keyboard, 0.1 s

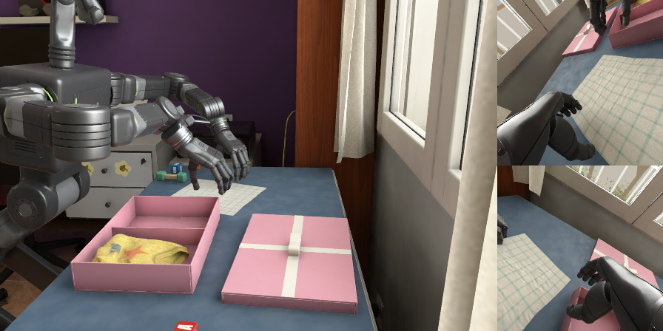R -104 368 1102, 2 98 18, 99 0 -10, 56, tips 15 12 125, 21 82 126, 5 83 126, -12 80 122, -29 83 110. L -68 420 1369, -2 100 -3, -68 1 73, 70, tips 15 -4 124, 21 -89 126, 4 -89 125, -13 -90 122, -27 -88 110. Base. Camera 469, 0 28 96, 100 1 0

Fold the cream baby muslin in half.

R> a7 w13 k1 e2 z14 ring 0 2 0 L> q3 x1
